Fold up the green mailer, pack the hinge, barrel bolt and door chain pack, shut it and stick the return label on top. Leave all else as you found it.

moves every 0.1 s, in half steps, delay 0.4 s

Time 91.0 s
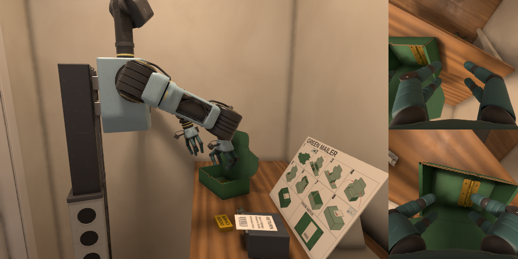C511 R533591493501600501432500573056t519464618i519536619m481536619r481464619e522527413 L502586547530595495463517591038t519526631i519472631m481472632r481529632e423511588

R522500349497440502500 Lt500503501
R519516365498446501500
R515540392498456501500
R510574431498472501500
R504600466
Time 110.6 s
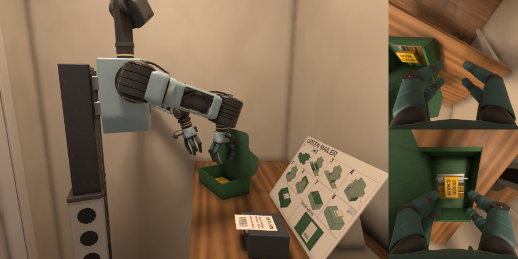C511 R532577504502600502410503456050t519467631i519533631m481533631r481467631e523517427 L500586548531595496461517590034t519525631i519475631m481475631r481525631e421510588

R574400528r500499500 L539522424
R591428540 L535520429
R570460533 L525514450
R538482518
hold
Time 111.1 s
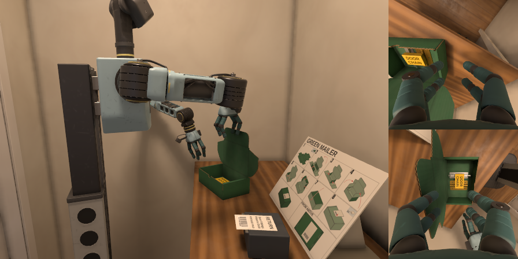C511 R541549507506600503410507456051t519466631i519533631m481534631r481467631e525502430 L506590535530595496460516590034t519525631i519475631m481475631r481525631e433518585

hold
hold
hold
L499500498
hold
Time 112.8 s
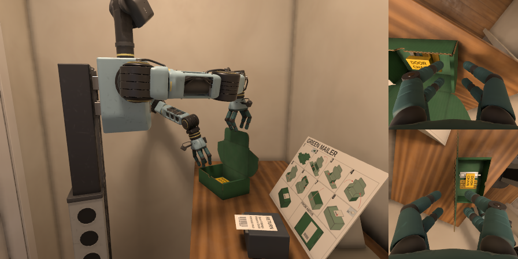C511 R550549511506600503410507456040t519472631i519528631m481528631r481472631e522501437 L512599529530595496461517590034t519525631i519475631m481475631r481525631e441525581

R498504497t500502500i500497500m500498500r500502500
Rt500499501i500502501m500501501r500499501
hold
Rr500497501
hold
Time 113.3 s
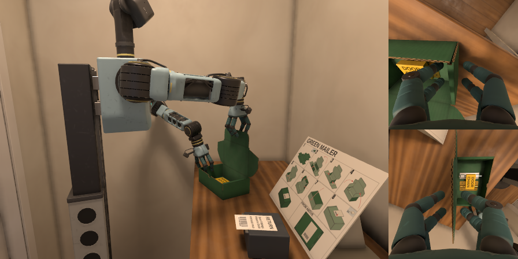C511 R550555511506600503410507457023t519480630i519519630m481519630r481481630e522504437 L514606529530595495461517591034t519525631i519475631m481475631r481525631e442528579

R498498497t500500499i500501500m500501500
L498496497
R497496495
hold
L501498497
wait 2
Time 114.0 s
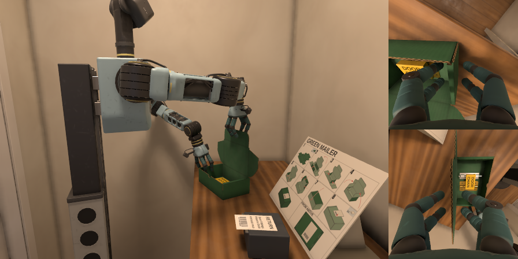C511 R550555511506600503410507457030t519477631i519523631m481523631r481477631e522504436 L514605529530595495461517591034t519525631i519475631m481475631r481525631e442528579

hold
Rt500504500i500494500m500495500r500505500 Lt500495500i500505500m500506500r500495500
hold
Rt500504500m500495500r500505500 Lt500495500i500505500m500506500
Rt500504500i500494500m500495500r500505500 Lt500495500i500505500m500506500r500495500
Rt500504500i500494500m500495500r500505500 Lt500495500i500505500m500506500r500495500
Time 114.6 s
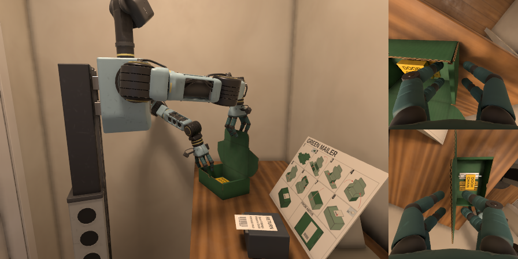C511 R550555511506600503410507457029t519478631i519522631m481522631r481478631e523504436 L514605529530595495461517591033t519524631i519476631m481476631r481524631e442528579

Rt500504500i500494500m500495500r500505500 Lt500495500i500505500m500506500r500495500
Rt500504501i500494500m500495500r500505500 Lt500495500i500505500m500506500r500495500
Rt500504501i500494500m500495500r500505500 Lt500495500i500505500m500506500r500495500
Rt500504500i500494500m500495500r500505500 Lt500495500i500505500m500506500r500495500
Rt500506500i500494500m500495500r500505500 Lt500500499i500505500m500506500r500495500
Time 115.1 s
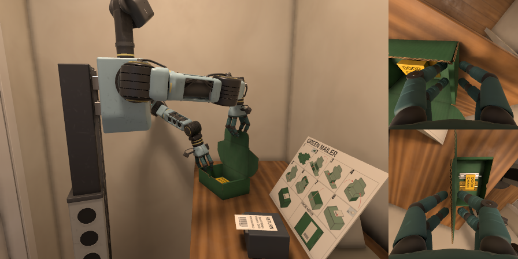C511 R550555511506600503410507457013t519484631i519513631m481515631r481485631e523504436 L514605529530595495461517591017t519516631i519483631m481485631r481517631e442528579

Rt500506500m500495500r500505500 Lt500501500i500505500m500501500r500500499
Rt500505500i500499500m500495500r500501500 Lt500498499i500501499m500503498r500498499
Rt500502499i500494498m500497499r500505498 Lt500493498i500506497m500509496r500492497
Rt500506497i500487494m500491496r500511495 Lt500489496i500511494m500515493r500485494
Rt500509495i500482491m500486492r500516492 Lt500487495i500515493m500518492r500482493
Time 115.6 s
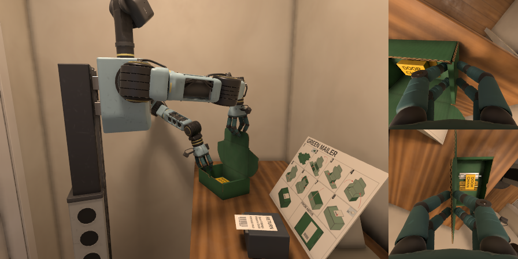C511 R550555511506600503410507457000t519491632i519507632m481508631r481491632e523504436 L514605529530595495461517591009t519514631i519489631m481489632r481513632e442528579

Rt500510495i500482490m500485492r500517492
R494500494508500483500 Lt500489496r500484493
R482504488520500458500r500516492 Li500515493m500518491
R471506481531500434500
R461510478537500422500t500510495m500487493
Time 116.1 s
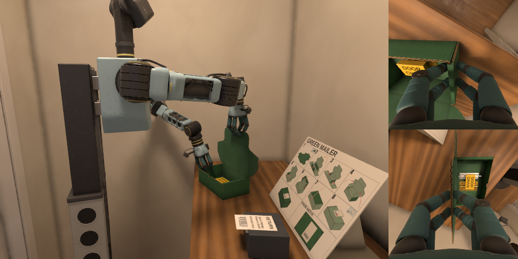C511 R550555511506600503410507457000t519492631i519506632m481506631r481492631e523504436 L514605529530595496461517591005t519511631i519490630m481490631r481511631e442528579

R461516478539500421500
R463522481537498425500
R466528482536498428500i500485493m500489495
R467534483535498429500e495534496
R470542484534500432500i500487494m500491496r500519491
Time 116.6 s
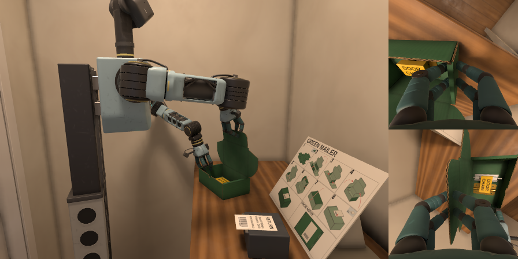C511 R546555509543588519420547462000t519491631i519505631m481505630r481491631e527506423 L514605529530595496461517591005t519511631i519490631m481490632r481511631e442528579

R477552487532500433500i500486493m500489495r500519491
R484558491530500437500
R488558493528498441500
R492554496525498447500i500485492m500488493
R496552498523500451500e460572526
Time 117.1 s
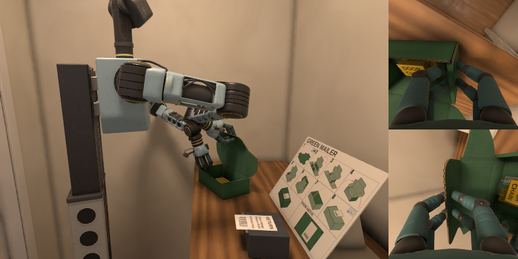C511 R539560506580547538457588480000t519489631i519503630m481504629r481490632e527512418 L514605529530595496461517591005t519511631i519490631m481490632r481511631e443529579

R507552503522500454500e451584520
R516554506523500451500e437594518
R517548508518500459500t500510496i500483491m500486492r500517492e439580514
R511532505511500473500e455556508
R499508498499500498500e490518488
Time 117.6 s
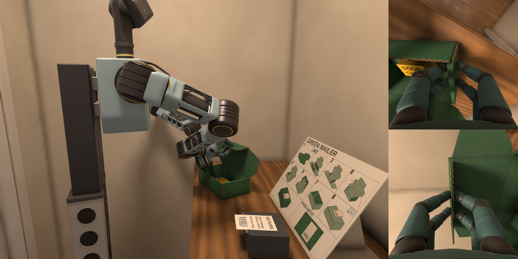C511 R539571505590499543500600501000t519491631i519504631m481505630r481491631e519529426 L514605529530595496461516591005t519511631i519490631m481490631r481511631e443529579

R487484492487500523500
R482464491478500543500
R482450491474500551500
R490442492473500554500i500482489m500483490r500515493
R499440498471500558500
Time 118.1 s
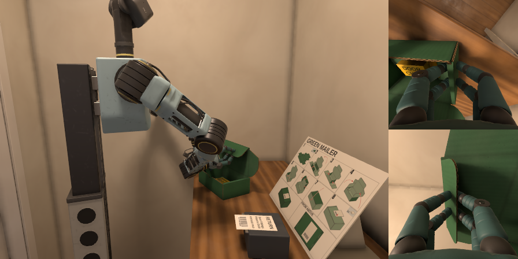C511 R540575506589484542514599507000t519491630i519505632m481506630r481491631e512538425 L514605529530595496461517591005t519511631i519490631m481490631r481511631e443528579

R503450501475500550500
R500468500485498532500
hold
hold
R499498498
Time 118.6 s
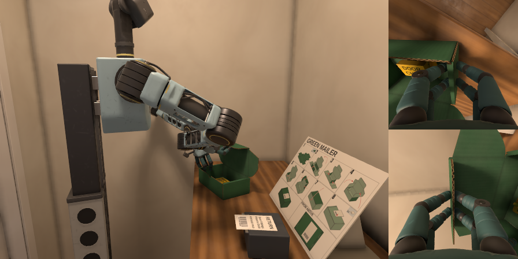C511 R538566505588524541478597490000t519491631i519505631m481505630r481491631e520530417 L514605529530595496461517591005t519511631i519490631m481490631r481511631e442528579

hold
Rt500507497i500487493m500489494r500512495
R500496500499500503500t500502499i500495498m500496498r500504498
R500494500499500506500t500499500i500501500m500501500r500499500
R502492499499500506500t500497500i500503500m500503500r500497500
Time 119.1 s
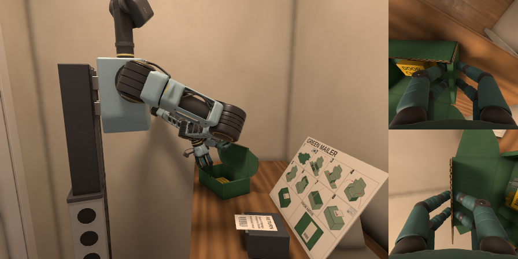C511 R538564505585534541469594485000t519491631i519505631m481505629r481491631e522527415 L514605529530595496461516591005t519511631i519490631m481490631r481511631e442528579

R498494497498500504500t500495500i500505500m500505500r500495500
R484490491t500488500i500516500m500514501r500488500
R470486484t500491500i500514500r500490500e503494501
R457480478r500494500
R453478476t500499500
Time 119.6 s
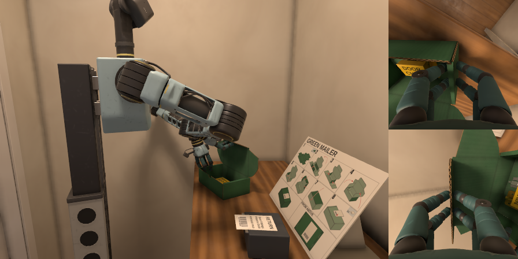C511 R538563505584537540466593484004t519488631i519507631m481508630r481488631e522526415 L514605529530595496461517591005t519511631i519490631m481490631r481511631e442528579

R465484480
R481492489
hold
hold
hold
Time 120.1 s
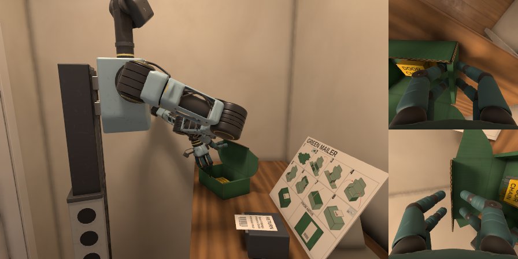C511 R531560502583538540466593484026t519479631i519521631m481520631r481479632e523526415 L514605529530595496461517591005t519511631i519490631m481490631r481511631e442528579

R519498471499498510500 Lt500492497i500511495m500514494r500488495
R537496444499494517500 Lt500497499i500504498m500505498r500496498
R555494423499494524500 Lt500501500i500499500m500499500r500501500
R559494418499492527500 L501498497t500503500i500497500m500497500r500503500
R559494418498492530500 Lt500505500i500495500m500495500r500505500
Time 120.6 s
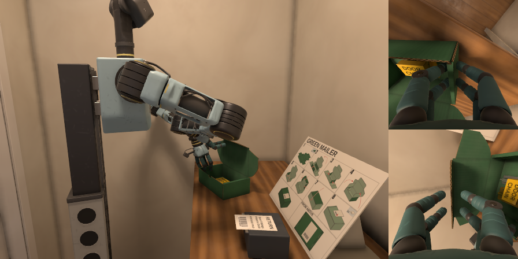C511 R531559501583539540465592484026t519479631i519521631m481521631r481479632e523526413 L514605529530595495461517591005t519511631i519490631m481490632r481511631e442528579

R557496419498492530500 L499496498t500510500i500490500m500488499r500510500
R557496419500492529500 L492476498i500492500m500491499
R558494421500492529500 L484452501t500505500r500505500
R557498426499492534500 L479432504502504499500t500501500m500498500
R556500436498490540500 L477422515502510499500t500499500
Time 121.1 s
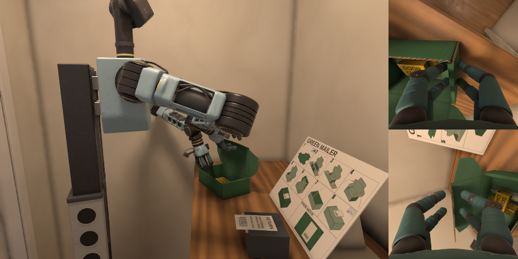C511 R543559484571555544448583480026t519479631i519521631m481521631r481479632e523516387 L514605529530595495461517591016t519517631i519485631m481485632r481516631e442528579

R552506459497488545500 L484412542502532492500
R546510482497488550500 L495406573501558487500
R537514502498486554500 L506404597502578482500
R534518516498484562500 L513404607503590479500
R534520523497484564500 L525414599503596476500
